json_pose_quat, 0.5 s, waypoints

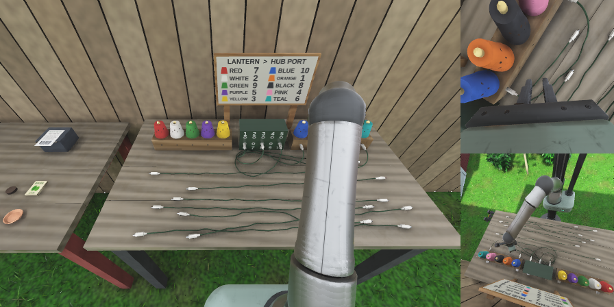R 657 -263 109, 18 -23 -96, -79 -61 0, 22. Base. Head 0 46. Camera 13 150 704, 70 0 -72, 0 -100 0
{"arm": {"position": [0.657, -0.263, 0.109], "rotation": [0.064, 0.888, -0.435, 0.132], "gripper": 0.022}, "base": [0.000, 0.000, 0.000], "head": [0.000, 0.799]}

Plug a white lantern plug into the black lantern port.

{"arm": {"position": [0.638, -0.414, 0.075], "rotation": [0.113, 0.724, -0.669, 0.124]}}
